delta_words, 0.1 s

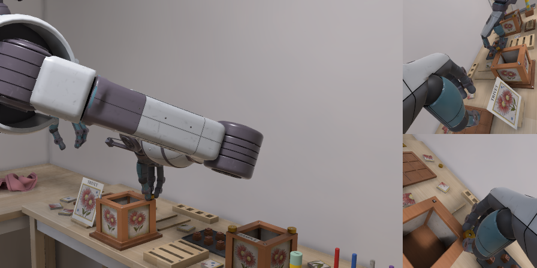R -157 501 1628, 0 100 2, 40 -1 92, 12, tips 21 43 152, 34 76 154, 9 76 154. L -462 381 1821, 17 98 -1, -98 17 7, 36, tips 22 -30 153, 34 -86 155, 9 -86 154. Base. Camera 652, 0 18 98, 100 -2 0

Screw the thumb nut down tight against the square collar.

R left 1 up 1 away 2 cw 23 tipright 1 close 12t505531487i497484494m499485493 L right 0 open 1t500500500i500501500m500500500
